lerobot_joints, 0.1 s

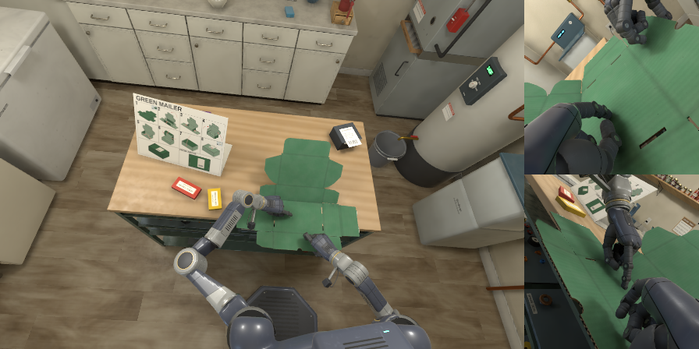R joints 76 31 -105 130 27 -59 7, 392 -35 886, 28 24 -93, 70 61 37, 29, tips 17 16 107, 16 77 108, 6 43 74, -10 40 66, -21 39 59. L joints 46 70 -83 76 112 -63 -71, 530 110 875, 13 -21 -97, -2 98 -22, 0, tips 33 -78 94, 29 -115 120, 5 -40 64, -10 -37 59, -22 -38 54. Torso joints 519. Base. Camera 158 255 1972, 45 -6 -89, 5 -99 9
{"right_j1.pos": 75.9, "right_j2.pos": 30.6, "right_j3.pos": -104.5, "right_j4.pos": 130.4, "right_j5.pos": 26.9, "right_j6.pos": -59.0, "right_j7.pos": 7.2, "right_grip.pos": 31, "right_thumb_x.pos": 16.7, "right_thumb_y.pos": 15.9, "right_thumb_z.pos": 107.1, "right_index_x.pos": 16.0, "right_index_y.pos": 77.1, "right_index_z.pos": 107.6, "right_middle_x.pos": 6.1, "right_middle_y.pos": 43.4, "right_middle_z.pos": 74.2, "right_ring_x.pos": -10.1, "right_ring_y.pos": 40.0, "right_ring_z.pos": 66.0, "right_little_x.pos": -21.3, "right_little_y.pos": 39.3, "right_little_z.pos": 59.4, "left_j1.pos": 45.9, "left_j2.pos": 70.5, "left_j3.pos": -83.1, "left_j4.pos": 76.5, "left_j5.pos": 111.9, "left_j6.pos": -63.2, "left_j7.pos": -71.2, "left_grip.pos": 0, "left_thumb_x.pos": 33.1, "left_thumb_y.pos": -77.9, "left_thumb_z.pos": 94.4, "left_index_x.pos": 29.2, "left_index_y.pos": -114.5, "left_index_z.pos": 119.5, "left_middle_x.pos": 5.4, "left_middle_y.pos": -40.3, "left_middle_z.pos": 64.3, "left_ring_x.pos": -9.7, "left_ring_y.pos": -37.4, "left_ring_z.pos": 58.9, "left_little_x.pos": -22.2, "left_little_y.pos": -37.7, "left_little_z.pos": 54.1, "t1.pos": 518.6, "forward.pos": 0.0, "left.pos": 0.0, "turn_left.pos": 0.0}

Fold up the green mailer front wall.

{"right_j1.pos": 57.6, "right_j2.pos": 31.0, "right_j3.pos": -84.3, "right_j4.pos": 130.8, "right_j5.pos": 27.6, "right_j6.pos": -71.3, "right_j7.pos": 11.4, "right_grip.pos": 30, "right_thumb_x.pos": 15.9, "right_thumb_y.pos": 17.1, "right_thumb_z.pos": 106.4, "right_index_x.pos": 15.8, "right_index_y.pos": 76.6, "right_index_z.pos": 107.6, "right_middle_x.pos": 6.0, "right_middle_y.pos": 43.4, "right_middle_z.pos": 74.4, "right_ring_x.pos": -10.1, "right_ring_y.pos": 40.1, "right_ring_z.pos": 65.9, "right_little_x.pos": -21.0, "right_little_y.pos": 39.3, "right_little_z.pos": 59.5, "left_j1.pos": 44.9, "left_j2.pos": 71.2, "left_j3.pos": -84.8, "left_j4.pos": 76.6, "left_j5.pos": 109.6, "left_j6.pos": -62.5, "left_j7.pos": -69.8, "left_grip.pos": 0, "left_thumb_x.pos": 33.5, "left_thumb_y.pos": -77.9, "left_thumb_z.pos": 94.2, "left_index_x.pos": 30.2, "left_index_y.pos": -98.5, "left_index_z.pos": 124.5, "left_middle_x.pos": 5.4, "left_middle_y.pos": -40.3, "left_middle_z.pos": 64.2, "left_ring_x.pos": -9.5, "left_ring_y.pos": -37.6, "left_ring_z.pos": 59.6, "left_little_x.pos": -22.1, "left_little_y.pos": -37.8, "left_little_z.pos": 54.0, "t1.pos": 518.0, "forward.pos": 0.0, "left.pos": 0.1, "turn_left.pos": 0.0}
